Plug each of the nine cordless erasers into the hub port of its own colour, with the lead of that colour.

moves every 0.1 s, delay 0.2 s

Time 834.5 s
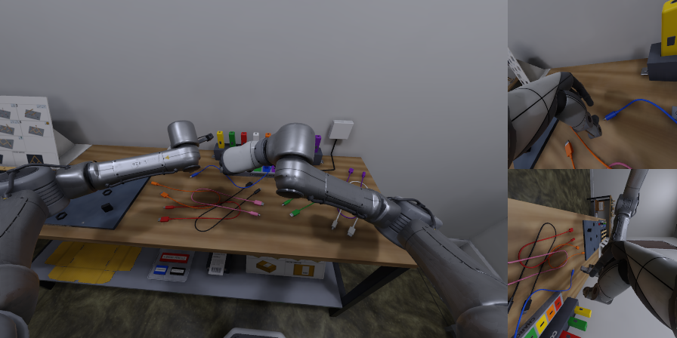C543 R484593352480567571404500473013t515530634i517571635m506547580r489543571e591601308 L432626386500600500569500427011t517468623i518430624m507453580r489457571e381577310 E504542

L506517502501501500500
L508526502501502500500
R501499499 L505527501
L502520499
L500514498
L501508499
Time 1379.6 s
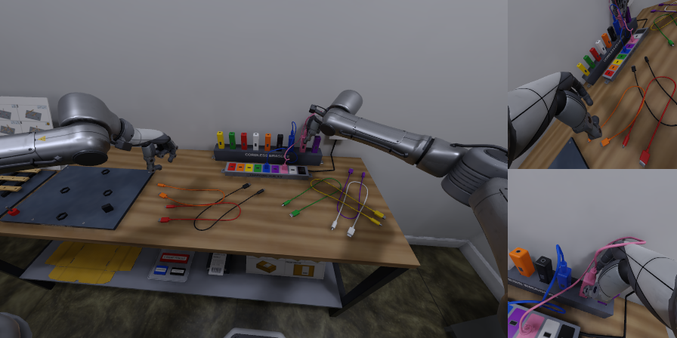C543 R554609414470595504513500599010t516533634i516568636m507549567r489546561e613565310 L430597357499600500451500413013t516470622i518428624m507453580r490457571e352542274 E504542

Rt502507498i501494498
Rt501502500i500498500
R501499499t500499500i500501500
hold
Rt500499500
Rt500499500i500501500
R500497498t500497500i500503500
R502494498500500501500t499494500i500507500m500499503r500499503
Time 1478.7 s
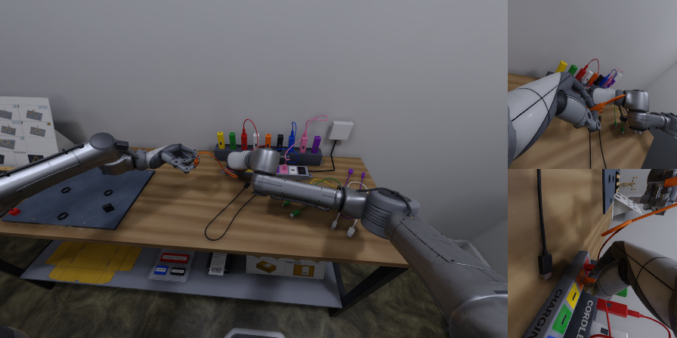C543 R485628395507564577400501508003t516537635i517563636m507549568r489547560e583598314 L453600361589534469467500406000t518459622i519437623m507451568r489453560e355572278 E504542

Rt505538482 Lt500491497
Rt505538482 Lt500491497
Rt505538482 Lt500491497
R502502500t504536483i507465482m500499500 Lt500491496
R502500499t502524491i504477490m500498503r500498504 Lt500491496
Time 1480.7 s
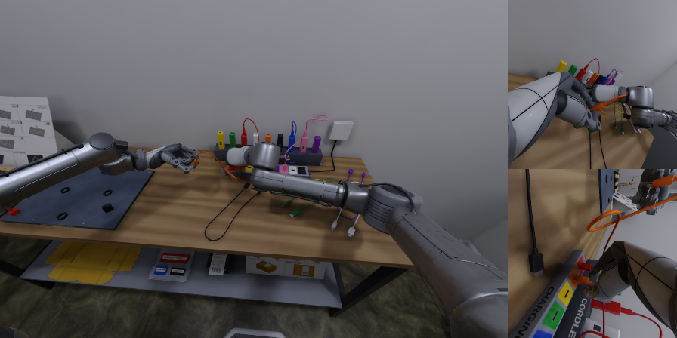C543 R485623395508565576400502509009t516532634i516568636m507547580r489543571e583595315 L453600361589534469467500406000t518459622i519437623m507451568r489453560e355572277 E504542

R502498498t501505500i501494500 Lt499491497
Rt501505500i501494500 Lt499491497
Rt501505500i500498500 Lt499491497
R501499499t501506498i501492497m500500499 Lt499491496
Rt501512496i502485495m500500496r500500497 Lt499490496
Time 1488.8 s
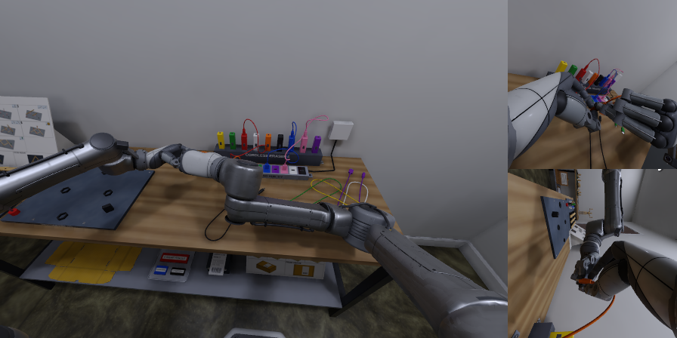C543 R454594359473547584406468488002t516536634i517562636m507547580r489543571e572608310 L453601361589534469467500406000t518459622i519437623m507451568r489453560e355572278 E504542

Rt502520494i503483493m500500496r500500497 Lt498491496
Rt503523491i504479490r500500497 Lt498491496
Rt502522492m500500497r500500497 Lt498490496
Rt502522492i504478491m500500497r500500497 Lt498493498i501506498
Rt502522492m500500497r500500497 Lt499498499i500502499
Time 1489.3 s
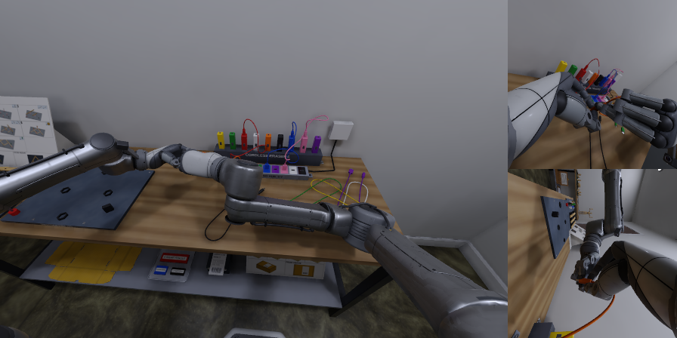C543 R454594359473547584406468488000t517538634i517560635m507548576r489543568e572608310 L453601361589534469467500406000t518459622i519437623m507451568r489453560e355572278 E504542

Rt502522492m500500497r500500497 Lt500501500i500499500
Rt502522491m500500497r500501497
Rt502522491m500500497r500501497 Li500499500
Rt502522491m500500497 Lt500501500
Rt502521492i503478490m500500497r500501498 Lt500503499i500497499
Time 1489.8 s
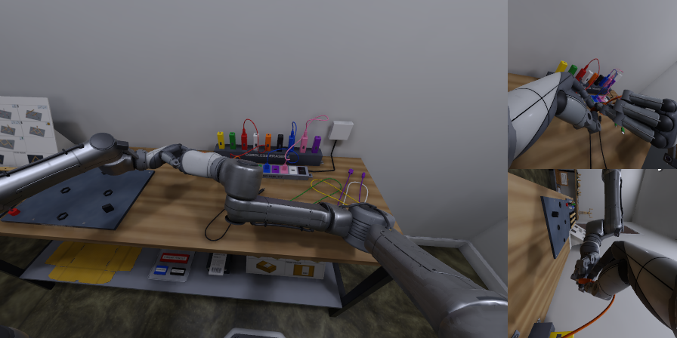C543 R454594359473547584406468488000t517538634i518560636m507548571r489544563e572608310 L453601361589534469467500406001t518461622i519435623m507451568r489453560e355572278 E504542

Rt502521492m500501498 Lt498509500i499493500m500501504r500502504
Rt502521492r500501499 Li499493500m500502507r500501505
Rt502521492m500501499r500502499 Lm500502508r500501506
Rt502521492 Li500499500m500500507r500501506
Rt503521492 Lt500501500m500499505
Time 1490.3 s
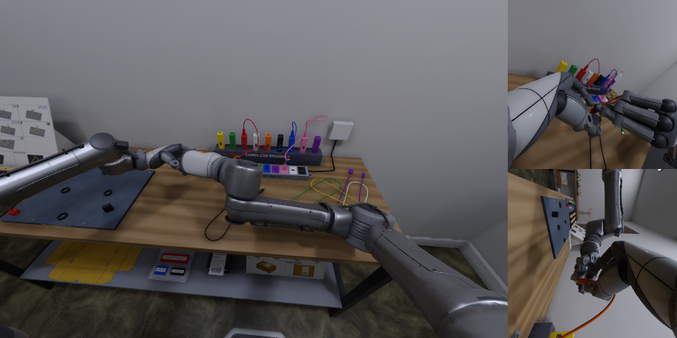C543 R454594359473547584406468488000t517539634i521560636m507549568r489546561e572608310 L453601361589534469467500406012t516469622i518428623m507453573r489454564e355572278 E504542

Rt503521492 L499498499m500499503r500502504
Rt503521492 L493496501m500500502
L486493503
L478490504
R504498499 L475488504
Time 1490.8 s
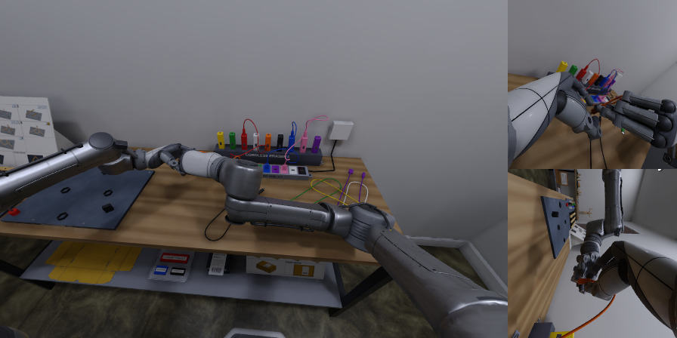C543 R454594359473547584406468488000t517539634i521560636m507549568r489547560e572608310 L450600362589534469467500406014t516470622i518428623m507453580r489457571e355572277 E504542

R513493501500500498500 L478490499
R524489505499501497500 L486493495
R536487516497502495500e532469513 L494495496
R542488527495502494500e537461513
R544490535495503494500e537458511
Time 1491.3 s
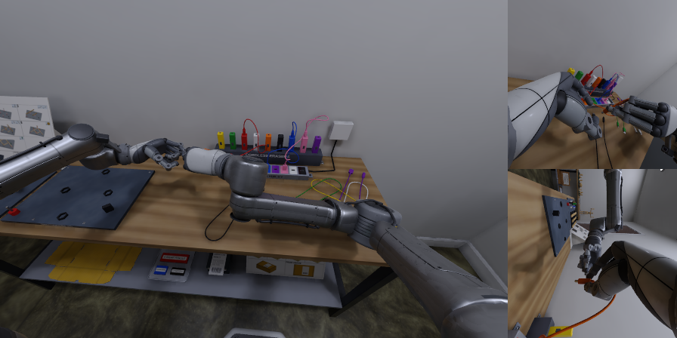C543 R463591362476550583405471489000t517539634i521560636m507549568r489547560e580601313 L440596362589534469467500406014t516471622i518428623m507453580r489457571e353569273 E504542

R543492537496503494500e534460507
R543494537496503494500e531461505
R542494538496502494500e527462503
R541496539496502494500t506521492 L501499498
R540497540496502494500t506521492
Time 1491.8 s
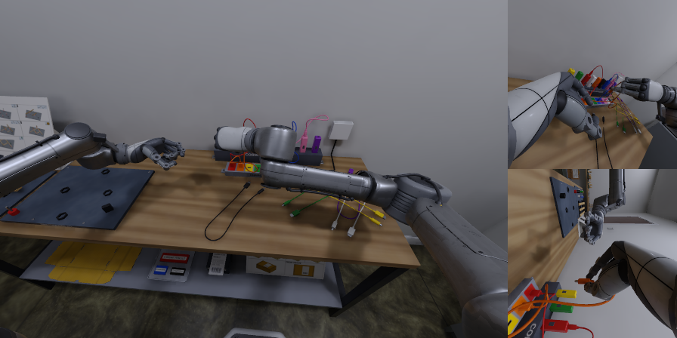C543 R482588379484557580402480495000t517539634i521560636m507549568r489547560e597581316 L440595362589534469467500406014t516471622i518428623m507453580r489457571e353569273 E504542

R539499540496502494500t506521492
R539501540496502494500t502522492i501477490
R538503541496503494500t502522492
R535505541496503494500t502522492
R528508535497502494500t502523492
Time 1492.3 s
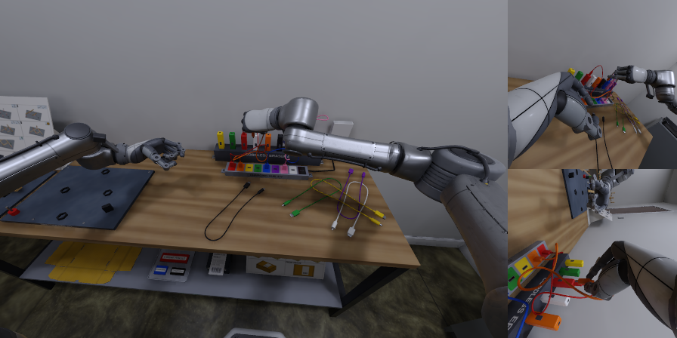C543 R502589400493564576400491499000t517539634i517560636m507549568r489547560e604563316 L440595362589534469467500406014t516471622i518428623m507453580r489457571e353569273 E504542

R520509527498502495500t502523492
R512510518498501497500t502523492
R507509512499501498500t502523491
R504505505t503523491i505476489
Rt503523491
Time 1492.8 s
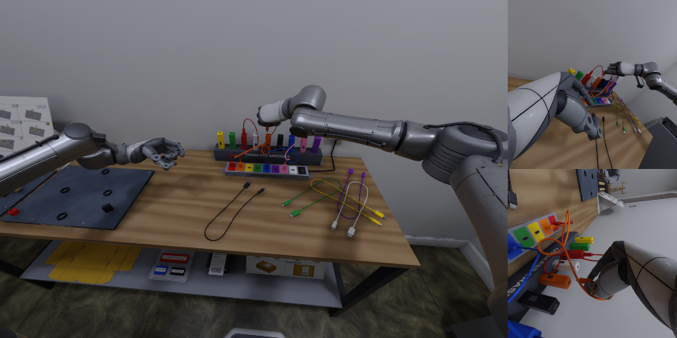C543 R514594416501568573400499503000t517539634i517561636m507549567r489547560e601555319 L440595362589534469467500406014t516471622i518428623m507453580r489457571e353569273 E504542

Rt503523491
Rt503523491
Rt502523491
R500500499t502523491
Rt502523491
R500499498t502523491
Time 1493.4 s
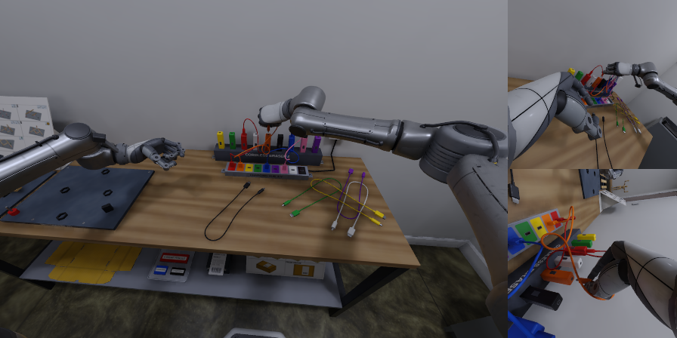C543 R514595417502568573400499503000t517539634i517561636m507549567r489547560e601556319 L440595362589534469467500406014t516471622i518428623m507453580r489457571e353569273 E504542

Rt502523491
Rt502523491
Rt502523491
Rt502523491
R501501499499500501500t502523491
R502503498498501501500t502523491
R502504498497501501500t502523491
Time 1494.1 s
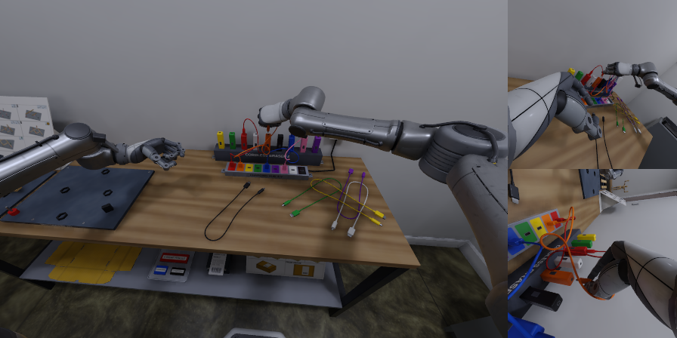C543 R514595417502568573400499503000t517539634i517561636m507549567r489547560e600556319 L440595362589534469467500406014t516471622i518428623m507453580r489457571e353569273 E504542

R502503498t502523491
R501502499t502523491
R501503499t502523491
R501503499t502523491
R501504498t502523491
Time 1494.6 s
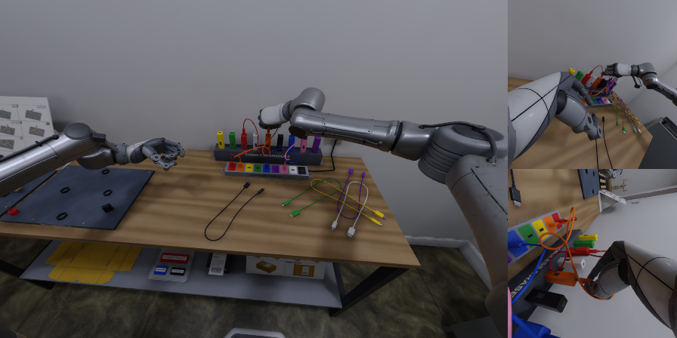C543 R514597417502570571400498504000t517539634i517561636m507549567r489547560e600557319 L440595362589534469467500406014t516471622i518428623m507453580r489457571e353569273 E504542

R501504498t502523491
Rt502523491
Rt502523491
R501503500500500500500t502523491
Rt502523491
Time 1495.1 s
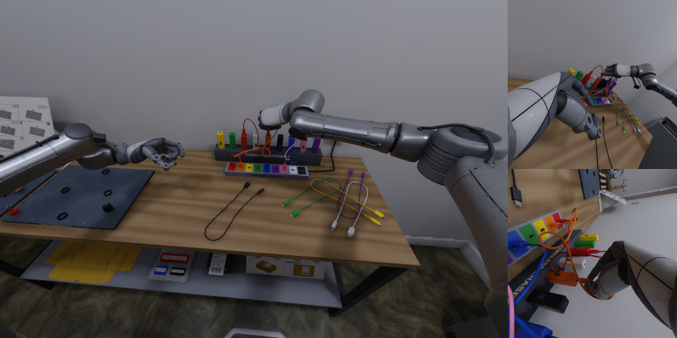C543 R514598417501570571400498504000t517539634i517561636m507549567r489547560e600557319 L440595362589534469467500406014t516471622i518428623m507453580r489457571e353570273 E504542

R502504499t503530487i506469485
R502506498t504532486i507468484
R502507499t504532485i507467483
R502509499t504532485
R502510500t504532485
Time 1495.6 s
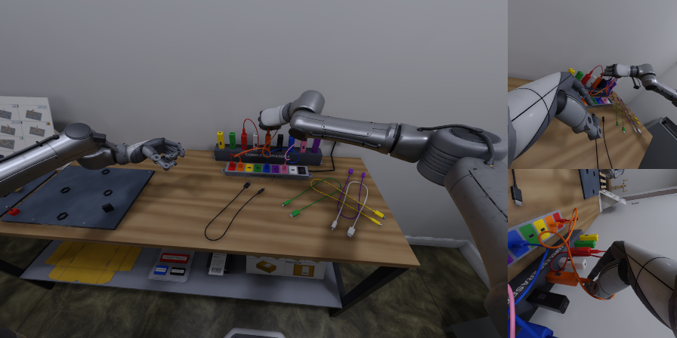C543 R514598417501570572400498504000t517539634i517560636m507549567r489547560e600558319 L440595362589534469467500406014t516471622i518428623m507453580r489457571e353570274 E504542

R502511500t504532486
R502513500t504532486
R503514500t504532486
R503514499t504532485
Rt504532485
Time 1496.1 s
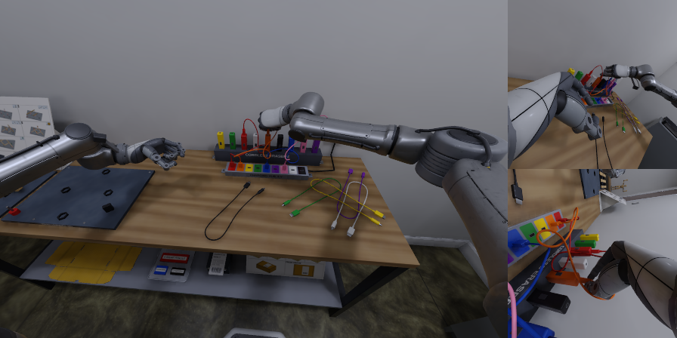C543 R514599417501569572400498504000t517539634i517561636m507549567r489547560e600559320 L440595362589534469467500406014t516471622i518428623m507453580r489457571e353570274 E504542

R502512500t504532486
R502506500t504532486
R502505499t504532486
Rt504532485
Rt504532485
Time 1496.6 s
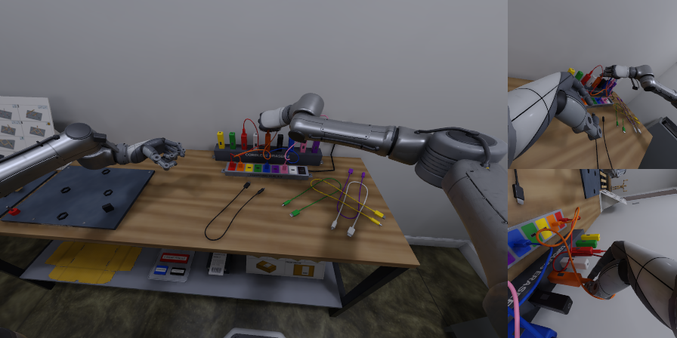C543 R514600417501570572400498504000t517539634i517561636m507549567r489547560e600559319 L440595362589534469467500406014t516471622i518428623m507453580r489457571e353570274 E504542

Rt504532485
Rt504532485
R502504498t503528488i506471486m500499501r500499501
R501501498t500512495i502488494m500501504r500498505
R501500498t499495500i500506499m500499509r500496508
R501500498t498490500i499512500m499498510r500497508
R501498497t498488500i499512500r500499506
R501497496t499492500m500499504
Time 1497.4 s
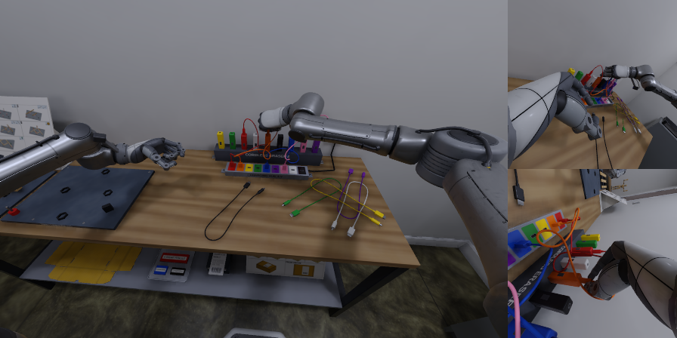C543 R514600416501570571400498504006t516535634i517566635m507547576r489543568e600559319 L440595362589534469467500406014t516471622i518428623m507453580r489457571e353569273 E504542

R501495495t500498500i500502500m500500502
R501495494r500500501
R501490489
R501486484498499500500
R503482480493497499500
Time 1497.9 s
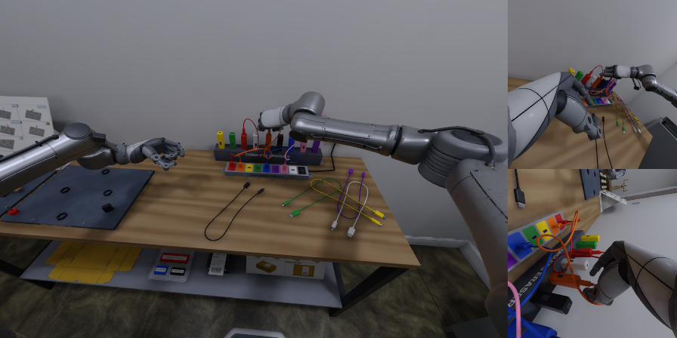C543 R514598414502570571400498504015t515528634i517574635m507547580r489543571e602558318 L440595362589534469467500406014t516471622i518428623m507453580r489457571e353569273 E504542

R504480479487493498500
R504480480483491498500
R505481481482490498500
R505483481481490497500
R505484481481490497500
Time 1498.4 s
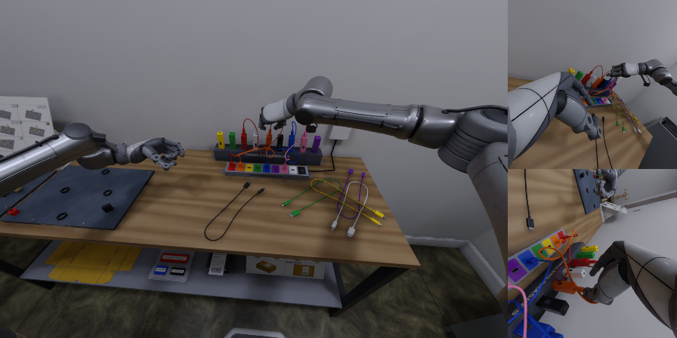C543 R515590405497582558400501495015t515529634i517573635m507547580r489543571e603543317 L440595362589534469467500406014t516471622i518428623m507453580r489457571e353569273 E504542

R505485481481490497500
R506486481481490497500
R507487481482490498500
R507488481484491498500
R512495477491494499500e502496499
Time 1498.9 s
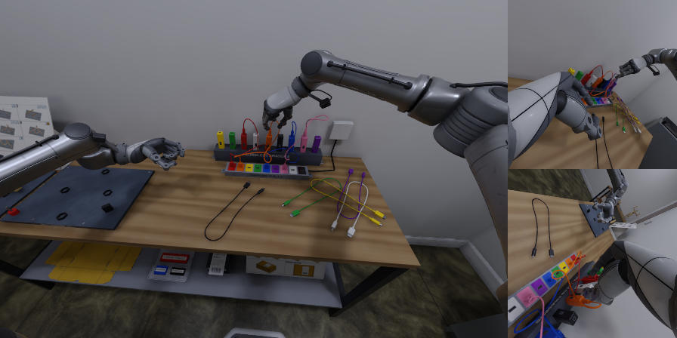C543 R518583394494596526403501475015t515529634i517573635m507547580r489543571e597539320 L440595362589534469467500406014t516471622i518428623m507453580r489457571e353569273 E504542

R517503471501498501500e529499487
R524511465510500503500e552505473
R528513461515501504500e559507464
R528514461516501505500
R525514462516500505500 L500499499
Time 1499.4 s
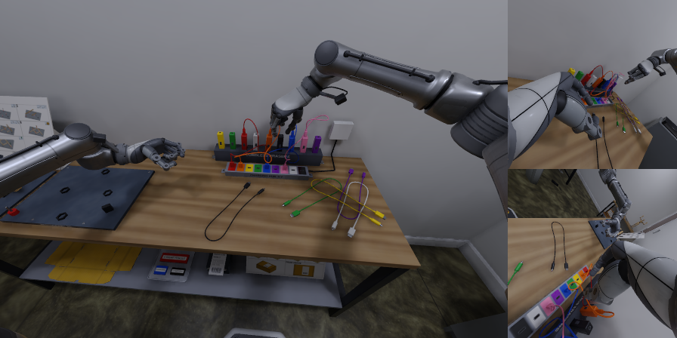C543 R526585381492596528404500471015t515529634i517573635m507547580r489543571e614539310 L440596362589534469467500406014t516471622i518428623m507453580r489457571e353570273 E504542

R524514464516500505500
R524514464516500505500
R525514463516500505500
R526515462516500505500
R524514464514500505500e529505452
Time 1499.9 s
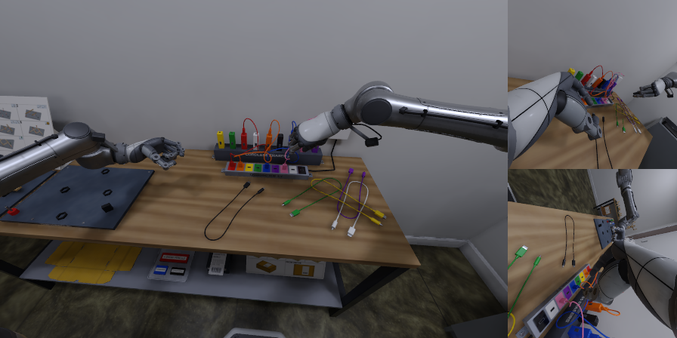C543 R538591364485583554404501472015t515529634i517573635m507547580r489543571e638542287 L440595362589534469467500406014t516471622i518428623m507453580r489457571e353569273 E504542

R520512469511500504500
R515509477508500503500
R511508483506500502500
R506504490
R503502495
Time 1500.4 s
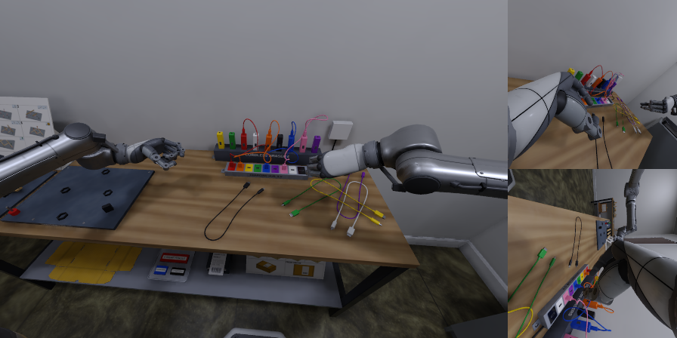C543 R548597350480568570404500473015t515529634i517573635m507547580r489543571e648545267 L440595362589534469467500406014t516471622i518428623m507453580r489457571e353570274 E504542

hold
R500500499
hold
B500496500
B500485500
